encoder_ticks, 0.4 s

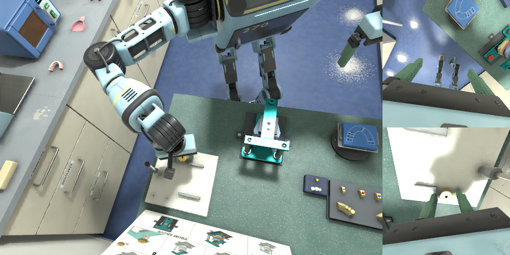R joints 127 71 -97 103 93 -90 38, 481 -422 21, 0 0 -100, -12 -99 0, 45. L joints 145 31 -84 106 -63 102 -101, 420 112 214, 0 0 -100, 0 -100 0, 110. Torso joints 379. Base. Camera 725 -340 733, -43 -4 -90, 24 96 -15
3496,2859,948,3222,3102,1020,2485,45,3698,2404,1096,3256,1336,3209,901,110,379,0,0,2048

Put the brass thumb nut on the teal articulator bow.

3497,2858,948,3221,3103,1019,2485,19,3698,2404,1096,3256,1336,3208,901,110,379,0,0,2048
